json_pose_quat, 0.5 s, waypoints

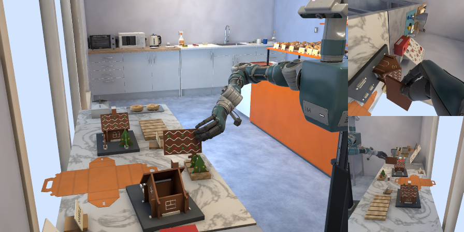R 473 -125 200, 87 0 -49, -2 100 -4, 1, tips 15 39 125, 21 56 127, 5 54 126, -13 50 122, -27 50 109. Base. Camera 817 967 630, -21 -93 -29, -97 23 -2
{"arm": {"position": [0.473, -0.125, 0.200], "rotation": [0.505, -0.018, 0.863, -0.013], "gripper": 0.001, "thumb": [0.015, 0.039, 0.125], "index": [0.021, 0.056, 0.127], "middle": [0.005, 0.054, 0.126], "ring": [-0.013, 0.050, 0.122], "little": [-0.027, 0.050, 0.109]}, "base": [0.000, 0.000, 0.000]}

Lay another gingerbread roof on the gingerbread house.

{"arm": {"position": [0.511, -0.062, 0.239], "rotation": [0.510, 0.020, 0.852, 0.118], "gripper": 0.000, "thumb": [0.013, 0.060, 0.116], "index": [0.020, 0.041, 0.121], "middle": [0.004, 0.052, 0.125], "ring": [-0.012, 0.045, 0.120]}}
